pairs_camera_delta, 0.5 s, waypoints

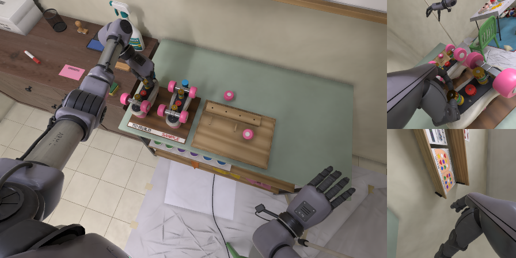R 368 165 547, 82 -18 54, 18 -82 -54, 96, tips 15 -12 123, 26 105 124, 5 106 125, -16 106 122, -40 102 103. L -207 -205 842, 1 36 93, -88 -43 18, 11, tips 17 -27 108, 22 -62 110, 5 -45 62, -12 -43 56, -28 -40 51. Base. Head 33 69. Camera 869, 0 -36 -93

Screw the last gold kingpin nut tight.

R: position x=+0 y=-1 z=+0 rotation rx=+0.0 ry=-0.1 rz=+0.0 thumb thumb_x=+0 thumb_y=+0 thumb_z=+0 middle middle_x=+0 middle_y=+0 middle_z=+0 ring ring_x=+0 ring_y=+0 ring_z=+0 | L: position x=+2 y=+2 z=-1 rotation rx=-0.2 ry=+3.7 rz=+10.2 grip=-4 thumb thumb_x=-1 thumb_y=-1 thumb_z=-1 index index_x=+0 index_y=+2 index_z=-1 middle middle_x=+0 middle_y=+0 middle_z=+0 ring ring_x=+0 ring_y=+0 ring_z=+0 little little_x=+0 little_y=+0 little_z=+0 | base forward=+0 left=+0 turn_left=+0.0 | head pan=-0.2 tilt=-0.1
